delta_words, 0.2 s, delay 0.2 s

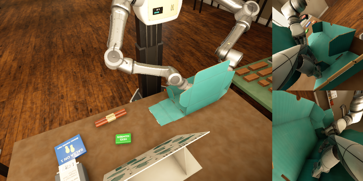R 302 737 624, 27 83 -49, 88 0 48, 22, tips 15 24 122, 17 78 123, 7 47 80, -11 44 71. L 440 748 724, 7 98 -17, 90 1 43, 0, tips 19 -44 121, 20 -58 122, 7 -48 68, -11 -47 60. Base. Camera 1595, -5 70 71, 100 8 0

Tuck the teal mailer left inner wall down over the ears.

R right 1 down 1 near 2 tipaway 0 close 1t500501499i500500500m500500499r500500500 L right 1 down 8 away 1 tipaway 0t502478490i504521487m500500500r500500500 B500500500
